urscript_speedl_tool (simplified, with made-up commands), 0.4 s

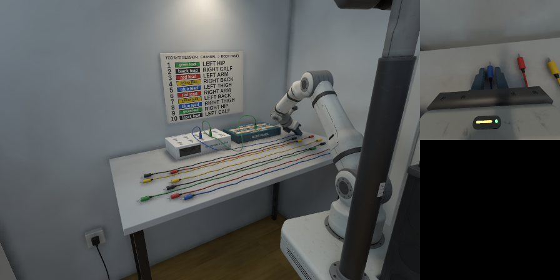R 514 412 1272, 68 65 34, 45 0 -89, 23. Base. Camera 427, -1 32 95, 100 4 0

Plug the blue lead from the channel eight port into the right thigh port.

speedl(in_tool([0.000, 0.000, 0.000, 0.00, 0.00, 0.00]), a=5)
rq_move(254)
set_base([0.000, 0.000, 0.000])
